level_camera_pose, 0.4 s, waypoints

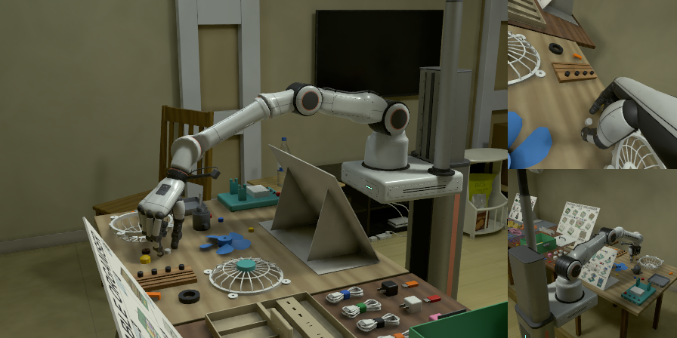R -258 609 1427, -1 100 -1, -53 -1 -85, 22, tips 21 37 177, 22 97 178, 9 62 105, -14 57 93, -31 55 85. Base. Camera 631, 0 26 97, 100 1 0
R435652607499600499447499415022t500500500i500500500m500500500r500500500l500500500 B500500500

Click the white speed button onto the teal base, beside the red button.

R435652607499600499447499415015t500505500i500495500
